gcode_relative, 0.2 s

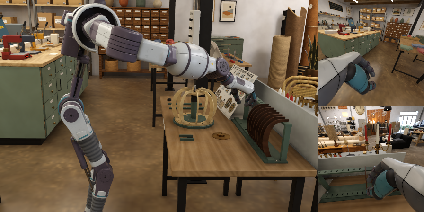R 673 -549 1029, 32 45 -83, 83 -55 2, 14, tips 21 40 154, 34 75 154, 9 75 154. L 403 721 1061, 52 33 -79, 47 -88 -5, 14, tips 22 -41 153, 34 -75 155, 9 -75 154. Base. Camera -136 -1840 1437, 28 92 -29, 96 -28 2

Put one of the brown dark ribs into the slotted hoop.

T1 G91 G1 X0.0 Y-33.1 Z0.6 A-0.2 B-0.2 C-11.8 S14.6
T2 G91 G1 X0.0 Y0.0 Z0.0 A0.0 B0.0 C0.0 S13.4
